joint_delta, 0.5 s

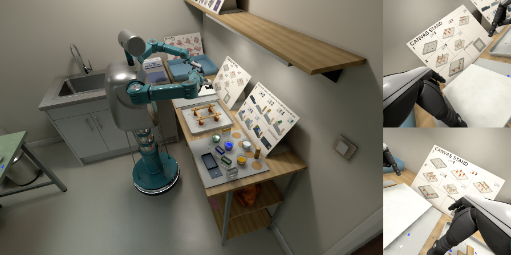R joints 99 21 -102 96 53 -57 94, 553 9 1032, 2 29 -96, 100 3 3, 72, tips 15 -12 123, 16 105 124, 6 43 74. L joints 105 56 -112 91 90 -37 24, 576 275 1024, -2 -18 -98, -96 27 -3, 72, tips 15 12 123, 15 -105 124, 6 -43 74. Torso joints 353. Base. Camera 116 -1264 1832, 17 73 -66, 96 -28 -6

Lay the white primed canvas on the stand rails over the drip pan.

R430345509282500542499499t500500500i500500500m500500500 L495515476482398498691499t500500500i500500500m500500499 T501 B500500500
